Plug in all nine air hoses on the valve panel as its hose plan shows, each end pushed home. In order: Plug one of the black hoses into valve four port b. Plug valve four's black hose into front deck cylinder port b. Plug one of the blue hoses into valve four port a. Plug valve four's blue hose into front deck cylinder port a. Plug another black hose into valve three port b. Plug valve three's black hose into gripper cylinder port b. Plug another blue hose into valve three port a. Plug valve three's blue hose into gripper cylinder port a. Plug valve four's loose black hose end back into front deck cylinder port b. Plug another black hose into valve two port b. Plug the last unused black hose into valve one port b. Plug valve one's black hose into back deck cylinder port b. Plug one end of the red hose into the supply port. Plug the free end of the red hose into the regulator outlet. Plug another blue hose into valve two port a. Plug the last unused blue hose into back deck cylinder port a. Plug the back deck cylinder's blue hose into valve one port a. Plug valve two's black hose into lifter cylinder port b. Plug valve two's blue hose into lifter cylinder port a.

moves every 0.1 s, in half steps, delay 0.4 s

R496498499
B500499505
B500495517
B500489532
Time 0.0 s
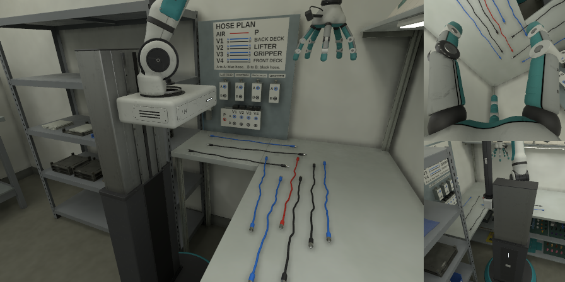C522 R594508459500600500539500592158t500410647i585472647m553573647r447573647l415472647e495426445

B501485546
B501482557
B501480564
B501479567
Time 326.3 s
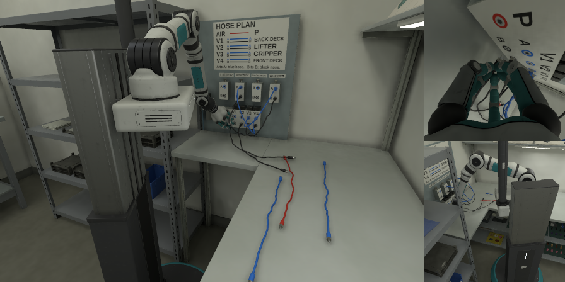C522 R525607584562571533572464441010t500487647i512496646m508511647r492511647l488495647e474477509

Rr506485491l501515497
Rl501515496
R500498497500502500500
Ri500501500r505484490
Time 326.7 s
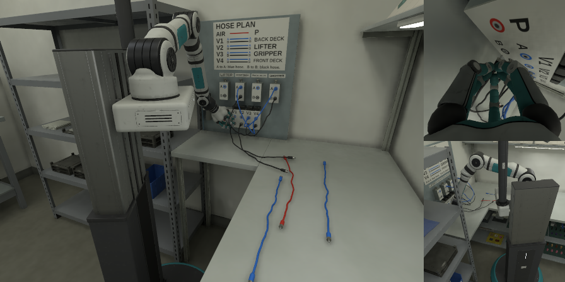C522 R525607585562571533572464441010t500487647i512496646m508511647r492511647l488495647e474477509

hold
R501498498
R506498505500504500500
R507498508499506502500i499500500l500515496
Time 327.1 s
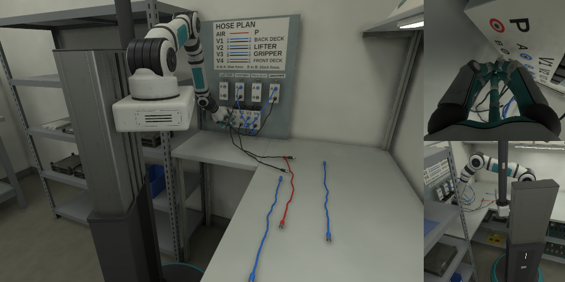C522 R526607585562571533572464441010t500487647i512496646m508511647r492511647l488496647e474478509

R504498505
R503498502500502500500
R503498502
R502498504
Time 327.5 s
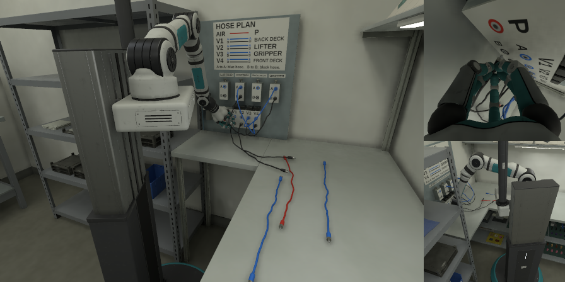C522 R526607586563571531571464439010t500487647i513496647m508511647r492511647l488496647e475479509

R502498504r506484490
R502498501504496498500l500515496
R501498498513490492500r507483490
R501498496521484488500
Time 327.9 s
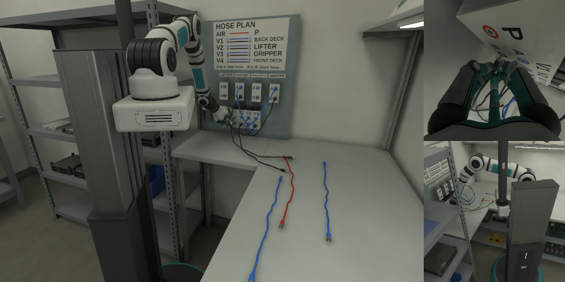C522 R527607587563572530570464439010t500487647i512496647m508511647r492511647l488496646e475480510

R499498494527480487500
R498498496528480489500
R498498496527480487500r508483489l502516496
R497498498527480487500r509483489
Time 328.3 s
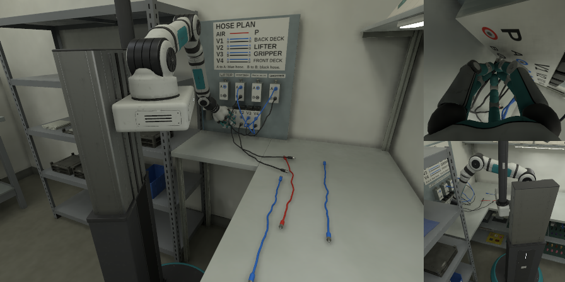C522 R527607588564567538572465440011t500487647i512496647m508511647r491511647l487496647e475479509

R498498499528478489500
R501498498530478487500l504514496
R500498500528480486500l505513495
R499498502526482489500l506513495
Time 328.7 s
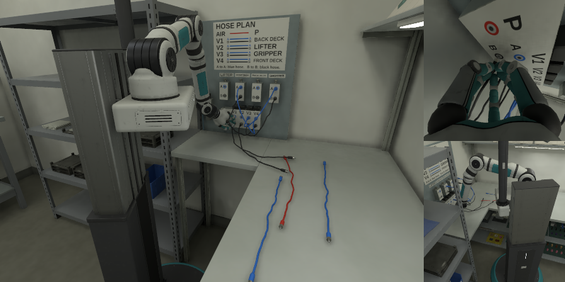C522 R527607587562552559578470445011t500487647i512496647m508511647r491511647l486496647e478482509

R499496504515488494500l506512495
Rl507511494
Rr496505504l503498499
Rt500501499r495510507l501493501
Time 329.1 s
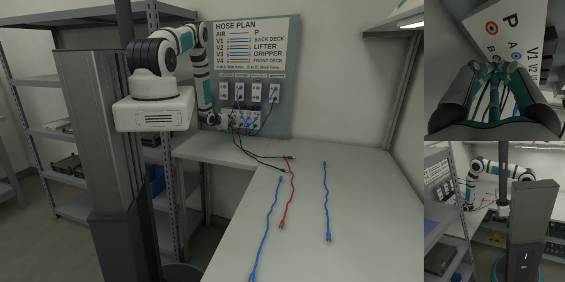C522 R527607586557536574582473450010t500487647i512496647m508511647r493510646l485498648e482487510

Rr494511507l500492501
R500498497r494510506
hold
R498498496r496505503l503498499
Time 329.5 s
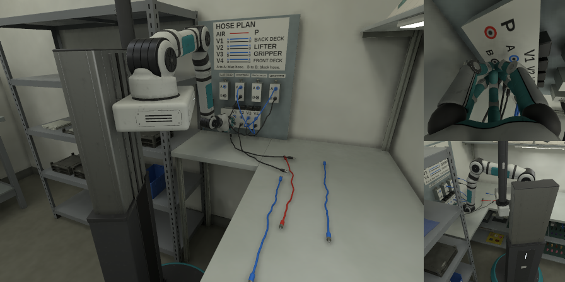C522 R527607587553530579584474453003t500486647i512496647m508511647r499499639l486507646e484490510

R496498492l503498499
R494498488l503497499
R495498486
R495498486
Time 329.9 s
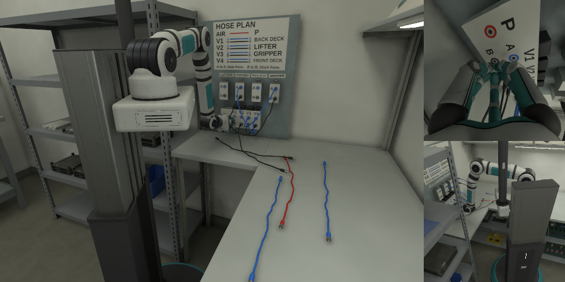C522 R527607587553530579584474453009t500487647i512496647m508511647r494509645l484499647e484490510

R496498489l501500500
hold
R498496496
hold
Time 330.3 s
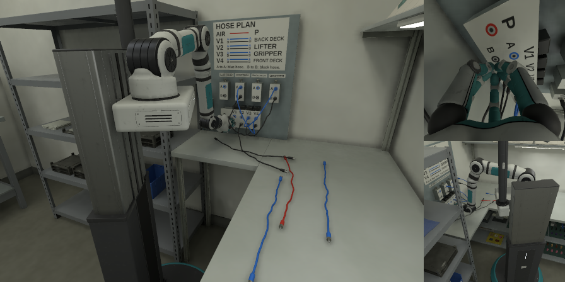C522 R526607585553530579584474453010t500487647i512496647m508511647r493510646l487496647e484490510

hold
R487486488499498502500t500499500i501500500m500501500r499501500l499500500
R474472478496498502500t500496500i505498500m502503500r497504500l496499500
R463460470492498507500t500492500i508497500m504506500r495506500l493498500
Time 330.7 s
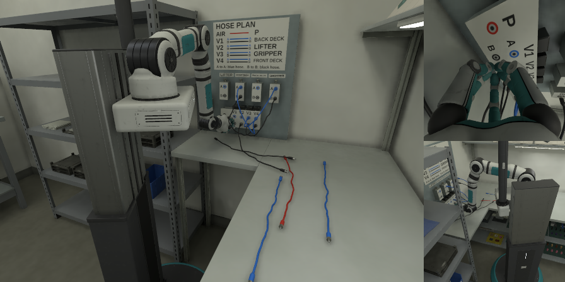C522 R525607584553530579584474453010t500487647i512496647m508511647r492510646l487496647e484489510

R459458467486500515500t500490500i510497500m506508500r494509500l490497500
R468464476486506522500t500490500i511497500m507509500r494509500l489497500
R480476487487512528500
R489484494489514529500m503504500
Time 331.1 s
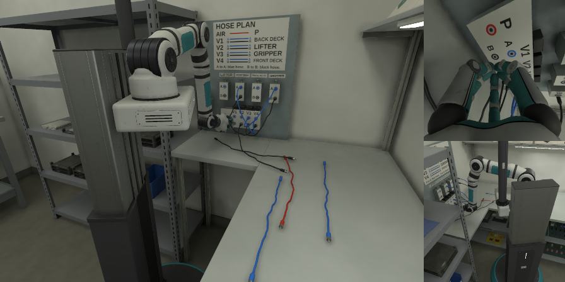C522 R523604582552531579585474454012t500486647i513496647m508512647r492511646l487496647e483485509

R492488497490516530500l498499500
R494490495490516530500
R494492495492516531500
R494494495492516531500
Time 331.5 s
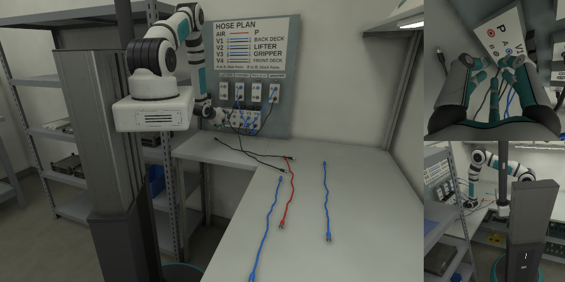C522 R516597576549549572586485452036t500474647i525492646m515521647r485521646l475492647e477467504

R492496497493516530500
R492496497493518530500
R494498495493516530500
R495496496493516530500
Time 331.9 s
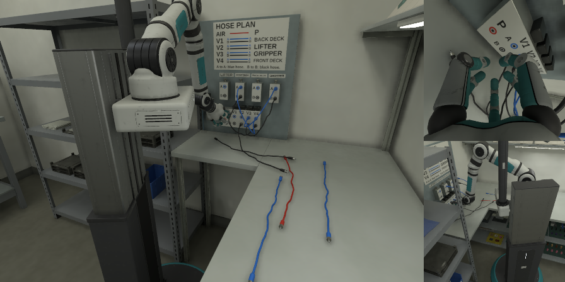C522 R514596575544565562581501442038t500473647i526492646m516522647r484522646l474492647e477460500

R495498494493516530500
R494498495495516531500
R494500495495516531500
R494500495495518531500
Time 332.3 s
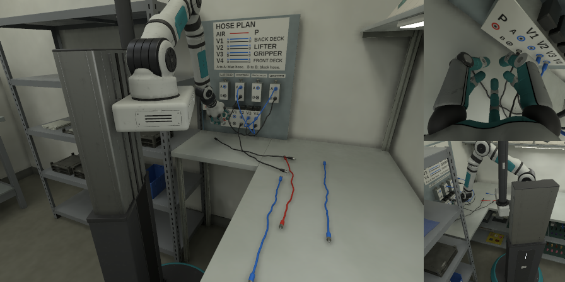C522 R512596575535577553571515431038t500473647i526492646m516522647r484522646l474492647e477456497

R494500495497516530500
R495502494496516529500
R496502492495516531500
R494502491495516531500
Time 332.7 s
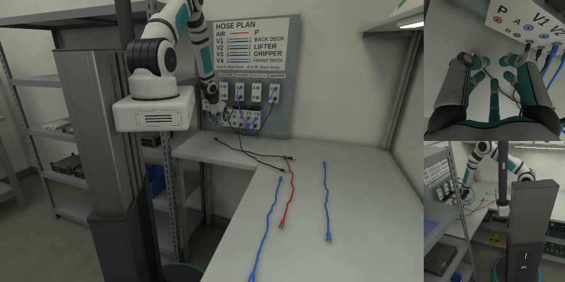C522 R510597574522586545557526422038t500473647i526492646m516522647r484522646l474492647e480455495

R495502494496514529500
R495500494497512525500
R495498496497510520500
R496500495498506516500
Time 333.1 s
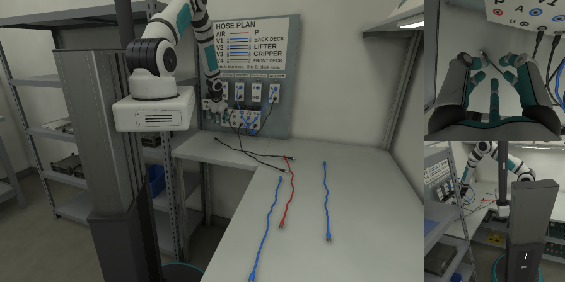C522 R509597573507592540539534414038t500473647i526492646m516522647r484522646l474492647e484455494

R498500496498504509500
R497498498499502504500
hold
R500498497
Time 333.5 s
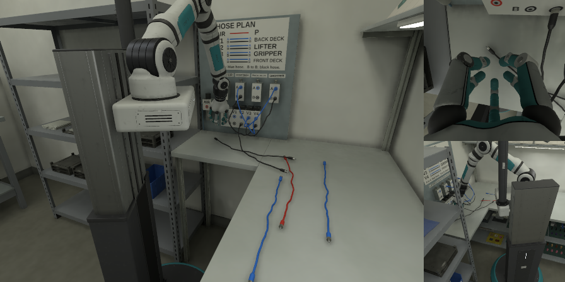C522 R508597573494593537525537411038t500473647i526492646m516522647r484522646l474492647e487457494

hold
hold
hold
R498512503503502502500t500502500i497501500m498498500r501498500l503501500
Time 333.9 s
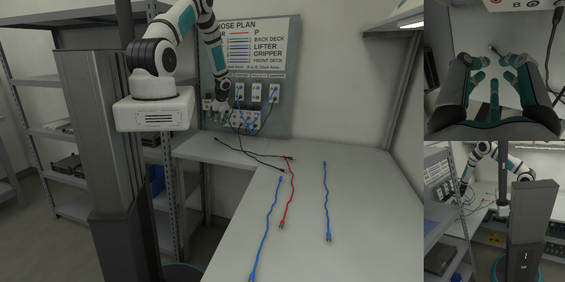C522 R507598572491593536522537410038t500473647i526492646m516522647r484522646l474492647e487457494

R496528509506502505500t500503499i496501498m497496498r502497499l505501498
R496544515511500506500t500501500i499500500m499499500r500500501l501500500
R497556520512500507500t500501500i499500500m499499500r500499500l501500500
R495566524515502504500t500504498i495501498m497496498r503496498l505502498
R494568525516504502500t500501500i501500500m500499500r500499500l499500500
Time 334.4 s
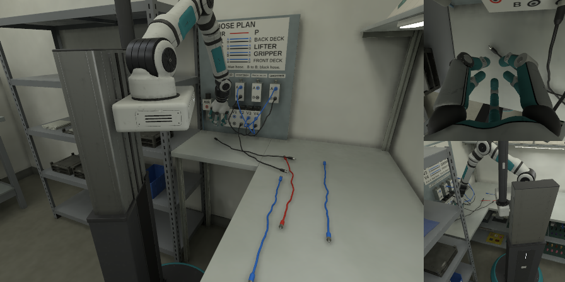C522 R507601574490592538521540411035t500475646i524492646m515521646r485521646l476492646e489460496

R494560521513502500500t500499501i500500501m501501501l499500501
R495550516510502497500
R494538511507502498500
R495530504
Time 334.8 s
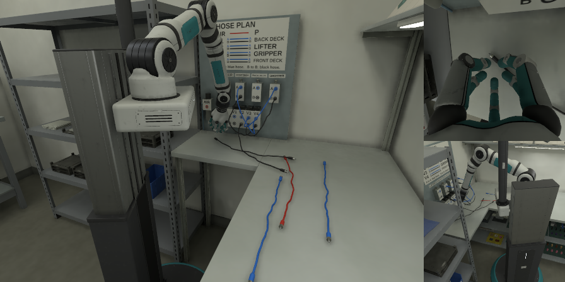C522 R506615580487587547518549415029t500477645i521493645m513518645r487518645l479493645e492473501

R496518502
R497512500t500503500i498501500m499498500r501499501l502501500
R497506498t500503499i497501499m498497499r502498499l503501499
R499504494t500506498i492502497m495494497r505494497l508503497
